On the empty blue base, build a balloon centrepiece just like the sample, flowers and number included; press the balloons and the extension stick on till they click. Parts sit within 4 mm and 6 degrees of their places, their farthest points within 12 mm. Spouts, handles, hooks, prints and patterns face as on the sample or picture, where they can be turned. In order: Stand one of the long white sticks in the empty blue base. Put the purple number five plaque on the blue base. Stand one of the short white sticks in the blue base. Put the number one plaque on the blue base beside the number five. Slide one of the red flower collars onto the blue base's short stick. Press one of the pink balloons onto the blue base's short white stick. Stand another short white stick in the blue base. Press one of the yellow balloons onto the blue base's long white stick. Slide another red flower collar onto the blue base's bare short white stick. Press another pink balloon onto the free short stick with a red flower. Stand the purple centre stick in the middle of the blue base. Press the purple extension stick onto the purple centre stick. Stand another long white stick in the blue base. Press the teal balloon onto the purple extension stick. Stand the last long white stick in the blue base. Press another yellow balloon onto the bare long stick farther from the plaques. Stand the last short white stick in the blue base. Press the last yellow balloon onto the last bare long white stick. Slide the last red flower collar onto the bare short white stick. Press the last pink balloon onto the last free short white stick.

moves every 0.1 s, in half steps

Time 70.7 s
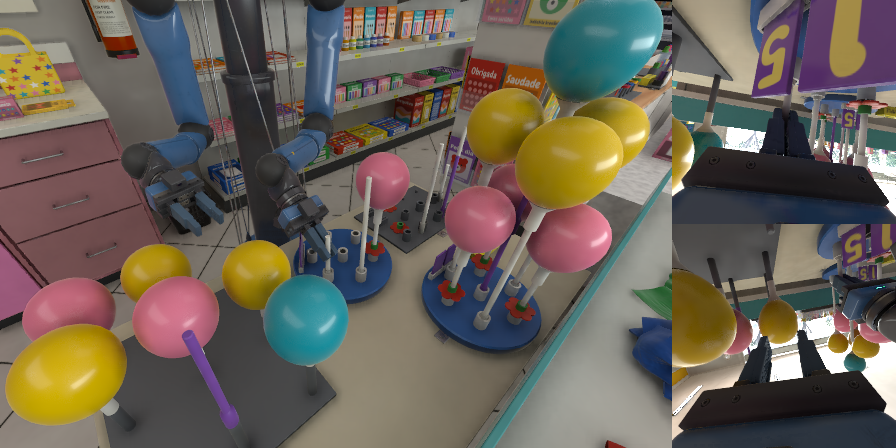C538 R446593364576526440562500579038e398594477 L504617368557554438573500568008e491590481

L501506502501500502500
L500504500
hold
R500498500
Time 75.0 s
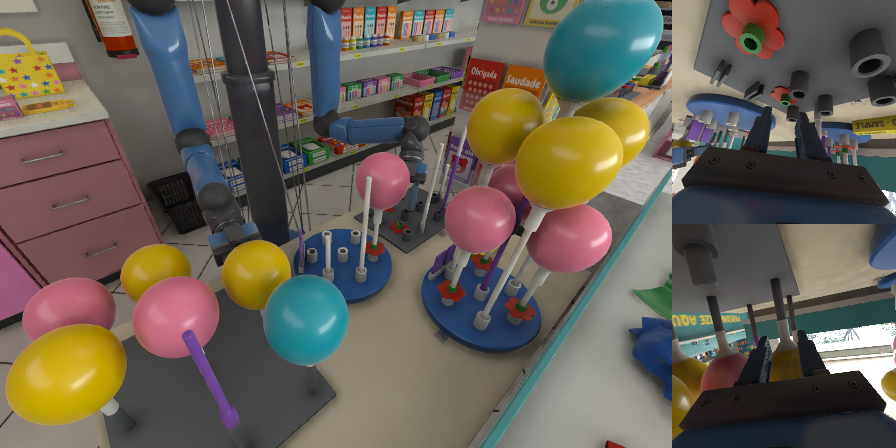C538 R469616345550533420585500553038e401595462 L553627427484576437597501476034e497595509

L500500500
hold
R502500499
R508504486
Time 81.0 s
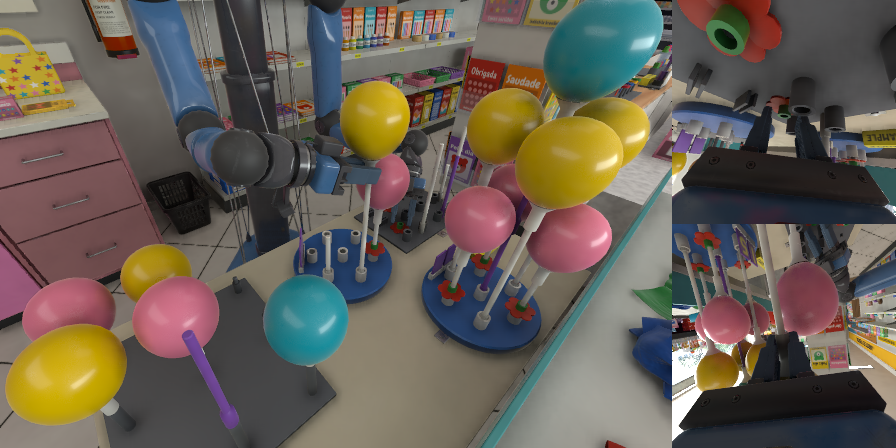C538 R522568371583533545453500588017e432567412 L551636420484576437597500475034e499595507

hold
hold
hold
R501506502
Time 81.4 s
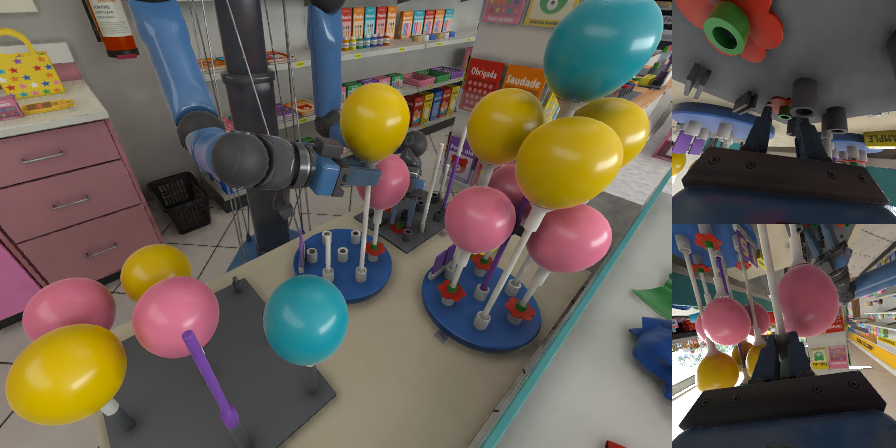C538 R522569371583533545453500588017e432567412 L551636420484576437597500476034e499595507

R501516502
R500524500499500503500 L500500500
R501530497501500506500
R501540497501500509500
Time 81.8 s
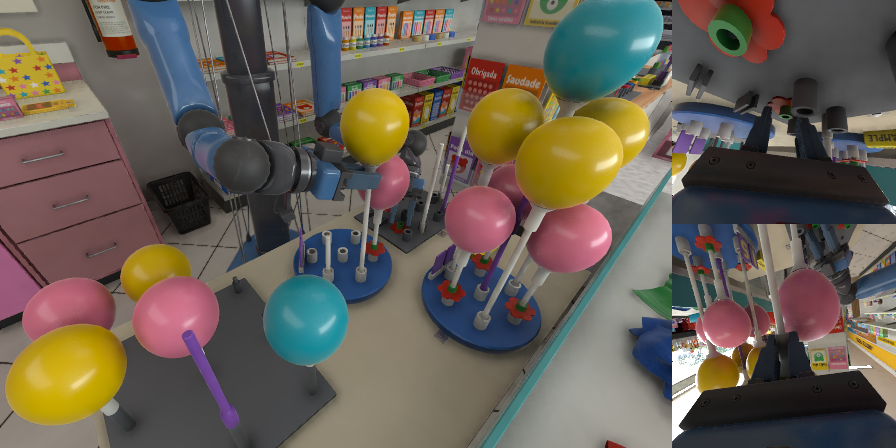C538 R522571371583532545453500588017e433567411 L551635420484576437597500476034e499595507

R501548497
R502548496502500511500 L504504495503500501500
hold
L503504493
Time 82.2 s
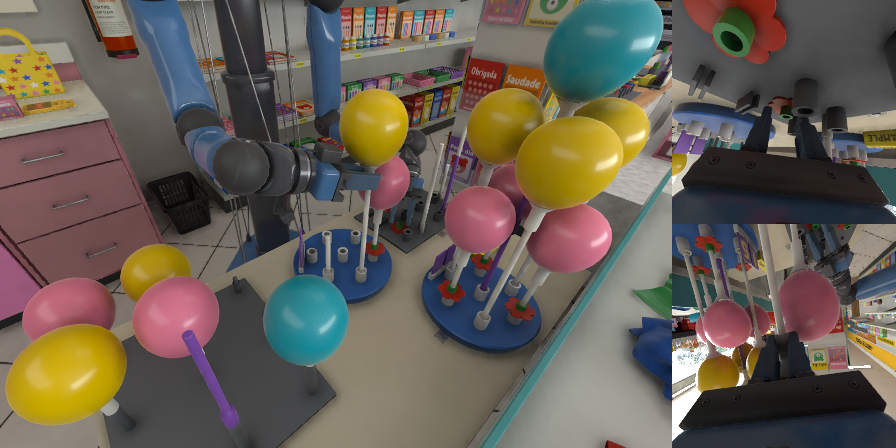C538 R522571371583532545453500588017e433566411 L551635421484577438597500476034e499595507

hold
R502546499
R503536501501502509500
R501524502500502507500
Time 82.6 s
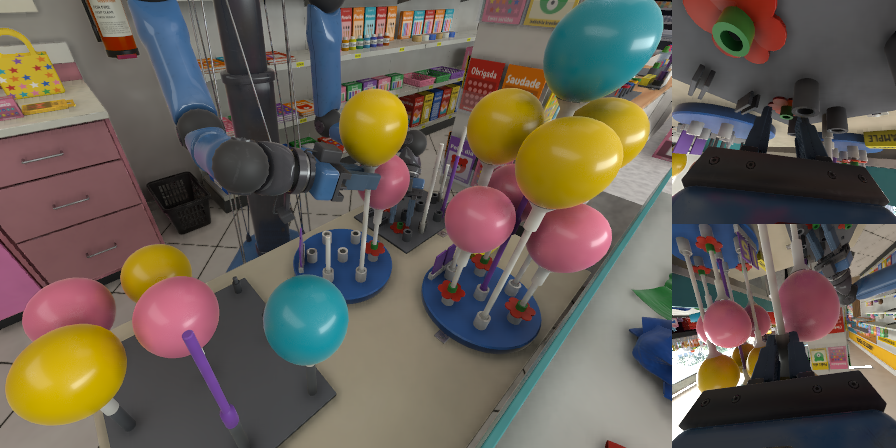C538 R522571371584532545453500588017e432567411 L551635420484577438597500476034e499595507

R501514502500500504500
R501506502
R501504502499500503500
hold
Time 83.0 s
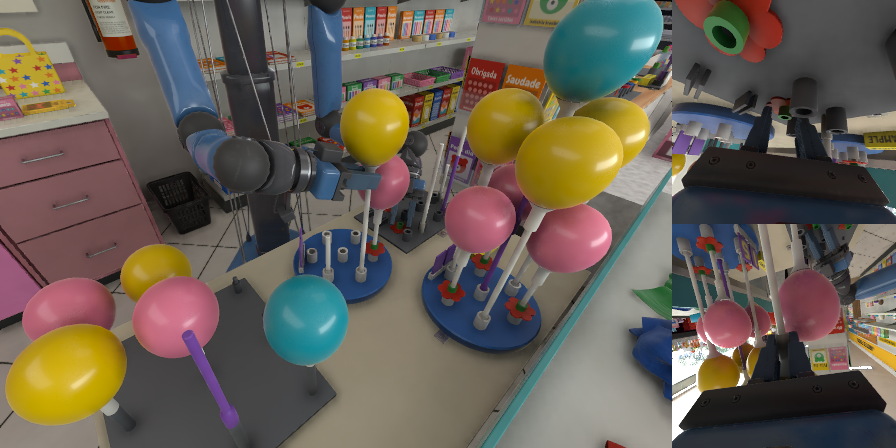C538 R522571371584532544453500588017e432568412 L551636420484577438597500476034e499595507

hold
R500500500500500500500
hold
hold
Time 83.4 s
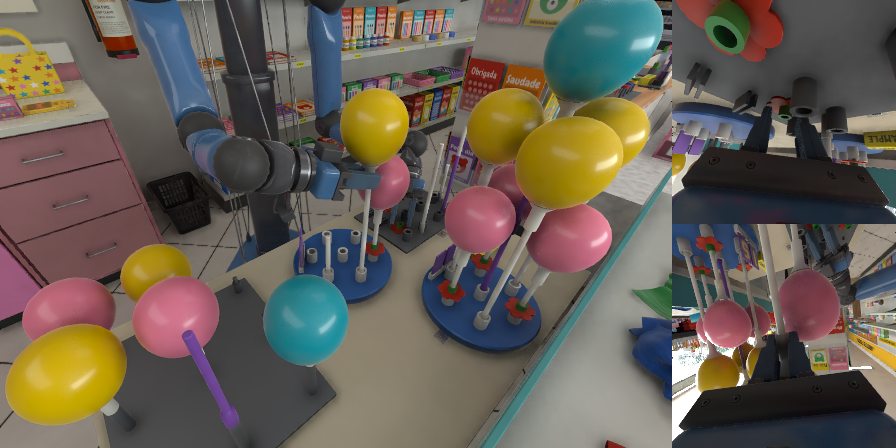C538 R522571371584532544453500588017e432568412 L551636420484577438597500476034e499595507

hold
R498500501500500500510 L500500500500500500466
R500500500500500500505
R500500500
hold
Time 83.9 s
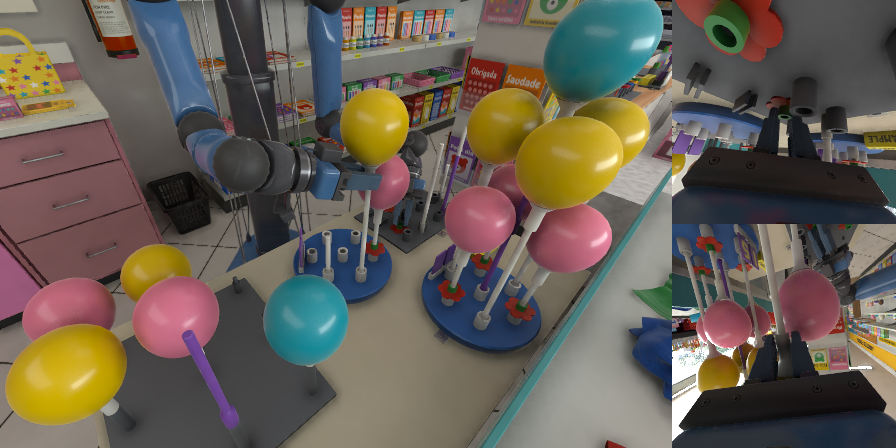C538 R522571371584532544453500588027e432568412 L551636420484577438597500476017e499595507

hold
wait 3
R500498500500500500516
hold
hold
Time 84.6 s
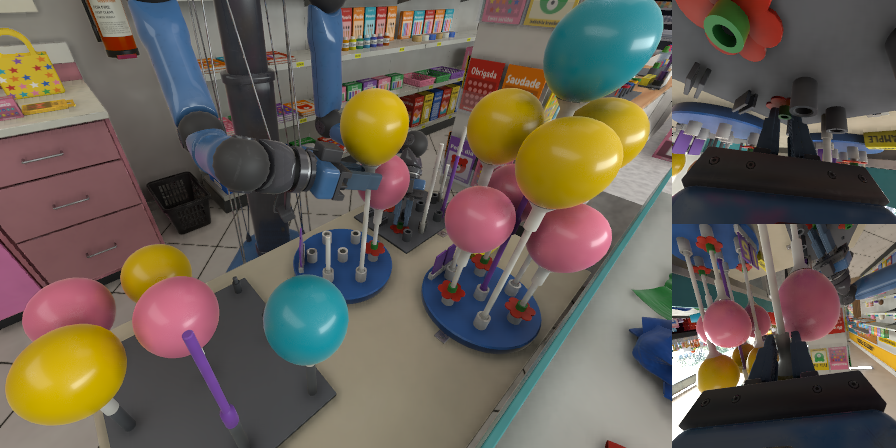C538 R522571371584532544453500588022e432568412 L551636420484577438597500476016e499595507

hold
hold
hold
hold
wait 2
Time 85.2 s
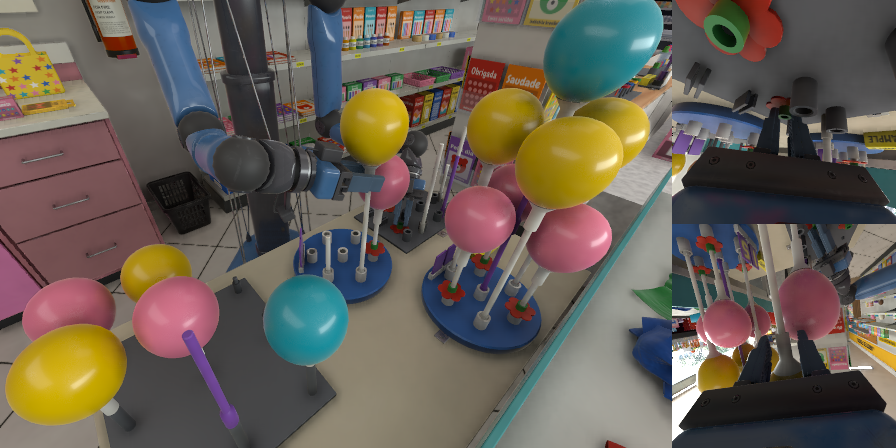C538 R522571371584532544453500588038e432568412 L551636420484577438597500476016e499595507

hold
R495500499
R481500493501500502500
R467498485 L500494500
R456494478500502500500 L500478500
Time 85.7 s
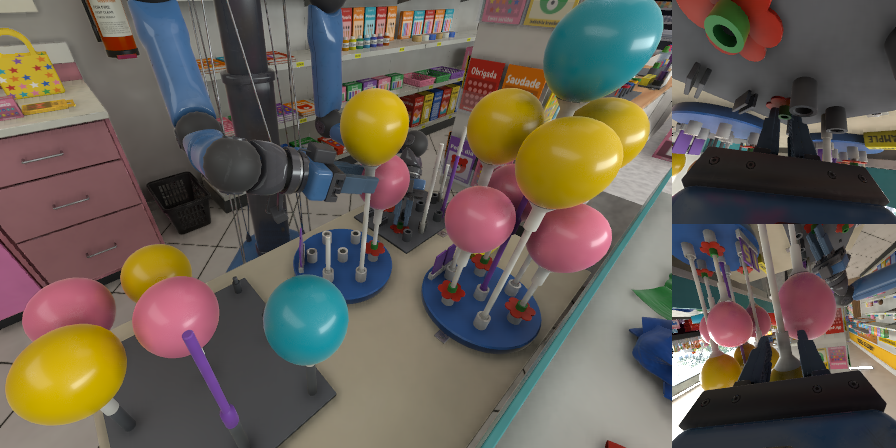C538 R519570370583533544453499588038e431568411 L551635420484577438597501476016e499595507

R446492472500508500500 L496458498
R440494475500518500500 L487438494500496500500
R441498480499528498500 L472426489500492500500
R448502485501534497500 L449432477498486501500
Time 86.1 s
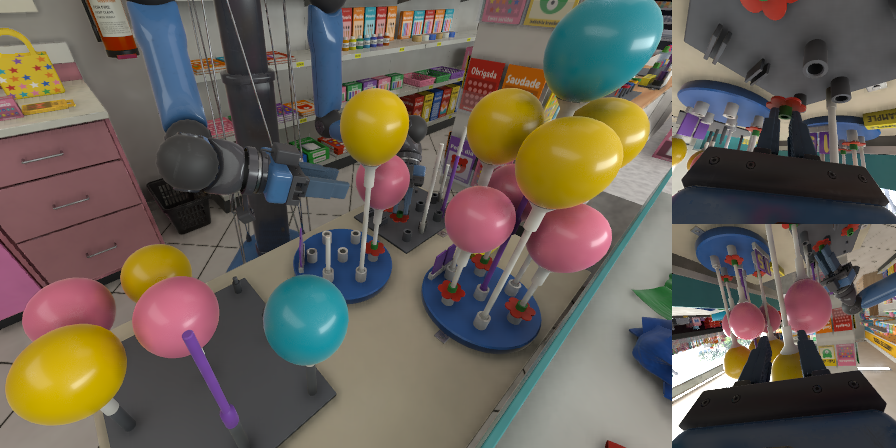C538 R506570364589533533466500594038e422574414 L548623418486577438598500479016e499595507

R458504488501534497500 L429444468498480501500
R464506491501534497500 L419456460497476499500
R464506491502536499500 L417464457497474499500
R463506490500536500500 L419464451498476501500
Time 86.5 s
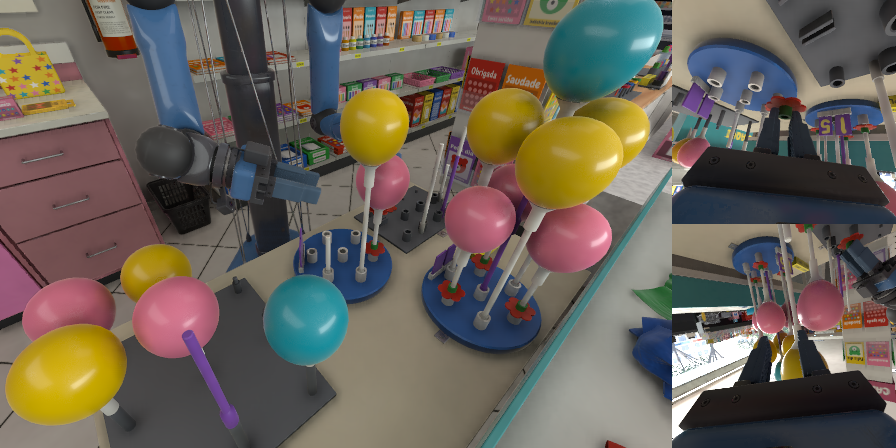C538 R497571361595531507492499600038e415583426 L531612410498576435600499497016e495595513

R460506489499534498500 L421462447498476501500
R458506488499534498500 L426462444498476501500
R458506488499534498500 L427460441498478501500
R456504489501536497500 L429460438498478501500
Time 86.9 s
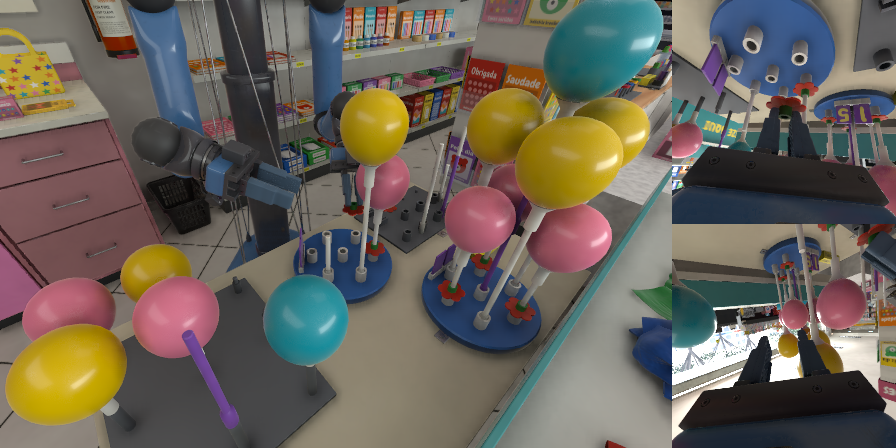C538 R489572359594531485516500599038e409589437 L517605399509576435599499513016e498595506

R455504488501536497500 L433462436499478503500
R452504487499534498500 L440466429501480502500
R452506487499534498500 L455474422500480500500
R453506489499536498500 L479490419501482502500
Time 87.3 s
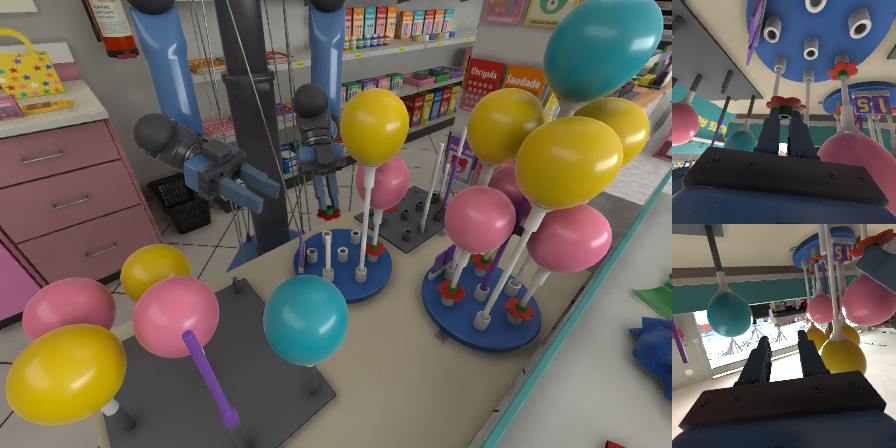C538 R477573356586529457545500589038e404593448 L502596381521576438595500531016e496592486

R453504489499536498500 L498504428503486501500
R454504490500534500500 L510508447503490501500
R453506491500534500500 L512508467
R453504491497536499500 L508506486
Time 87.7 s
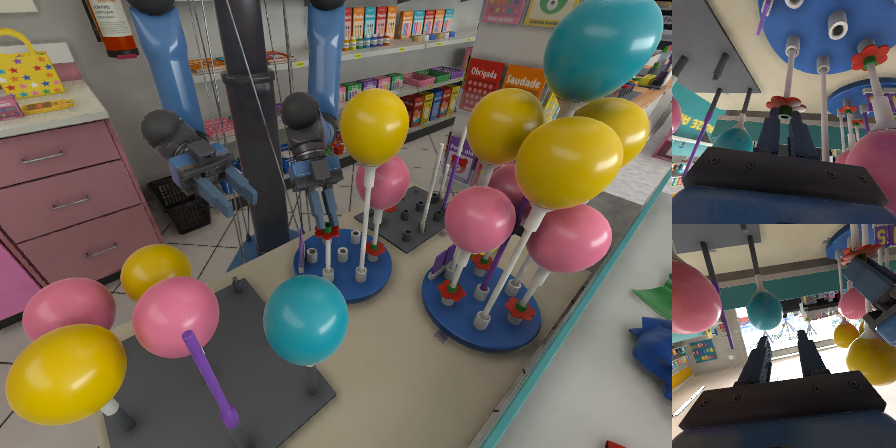C538 R466574353571528435567499574038e401594458 L503598368525577441592500539016e495588474

R451504492497536499500 L502502499500500500500
R451504492499536498500
R451504492499534498500
R455506492498530501500
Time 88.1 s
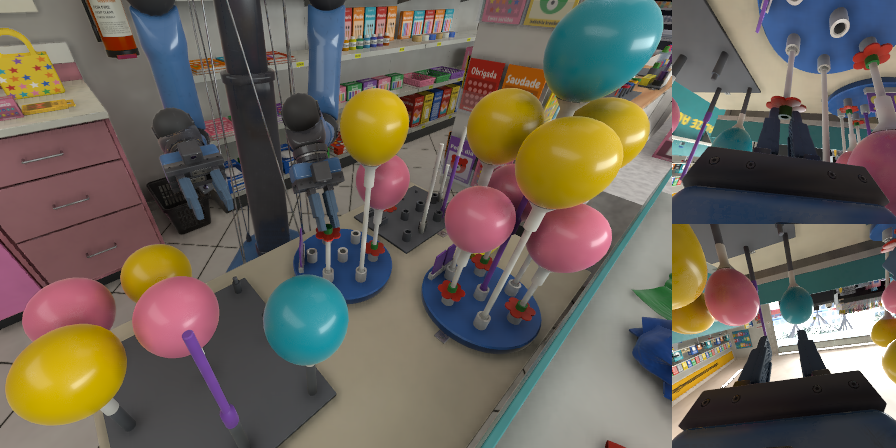C538 R457575352554527420583500556038e399595466 L503598368525577441592500539016e495588474

R461504493498528501500 L502500499
R469502495499522498500
R480502498500514500500
R490500499
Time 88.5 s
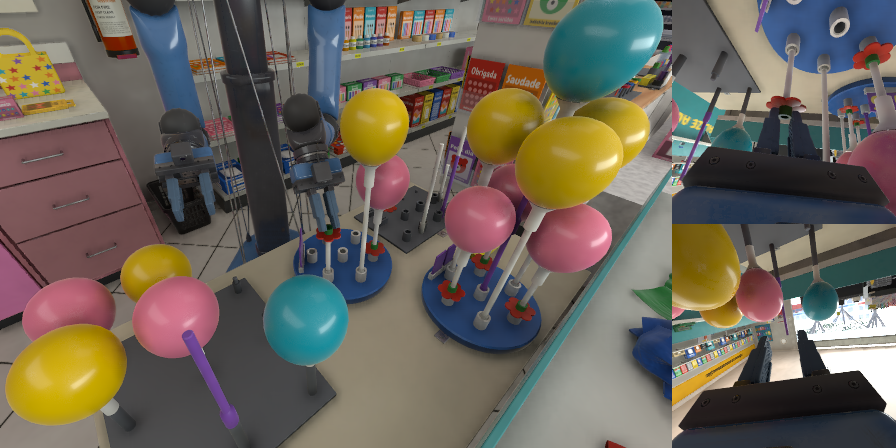C538 R448576350537526411592500538038e398595469 L503598368525577441592500539016e495588474

R497500499500502500500
hold
hold
L500504500500498500500
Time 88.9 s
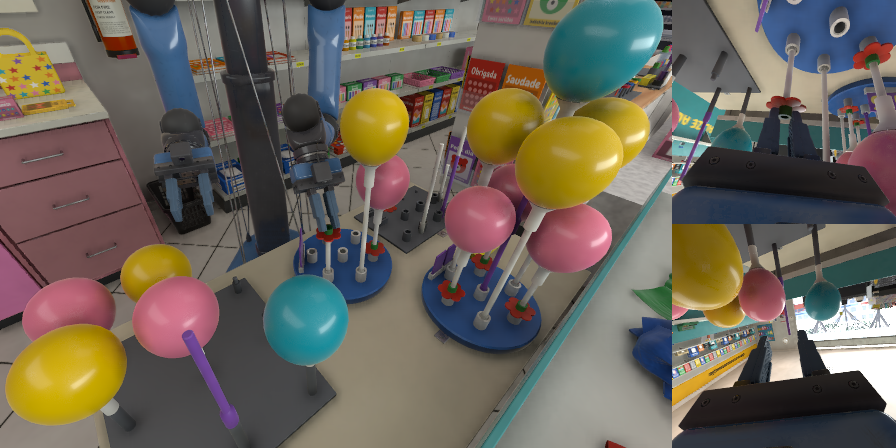C538 R448576350536526410593500537038e398595469 L503598368525577441592500539016e495588474

L499510498
L497512499
L498510501
L500512500
